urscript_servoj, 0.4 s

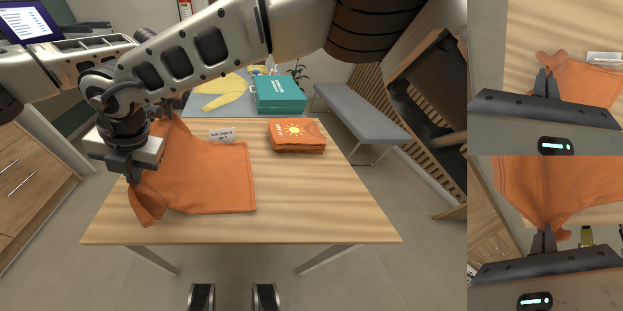R joints 119 -17 -110 82 -55 49 86, 327 223 168, 0 33 -94, 1 -94 -33, 3. L joints 98 30 -97 70 -98 87 -140, 593 224 167, 20 17 -96, 2 -98 -17, 3. Torso joints 378. Base. Head 0 46. Camera 121 0 452, 70 0 -72, 0 -100 0
servoj([2.0720, -0.2960, -1.9226, 1.4270, -0.9542, 0.8621, 1.4994]) # right
rq_move(249) # right
servoj([1.7090, 0.5287, -1.6858, 1.2194, -1.7093, 1.5207, -2.4504]) # left
rq_move(249) # left
set_torso([0.378])
set_base([0.000, 0.000, 0.0000])
set_head([0.0016, 0.7985])

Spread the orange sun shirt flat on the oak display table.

servoj([2.0735, -0.2879, -1.9256, 1.4314, -0.9538, 0.8612, 1.5032]) # right
rq_move(255) # right
servoj([1.7076, 0.5085, -1.6839, 1.1992, -1.7076, 1.5206, -2.4600]) # left
rq_move(255) # left
set_base([-0.001, 0.000, 0.0139])
set_head([0.0005, 0.7961])
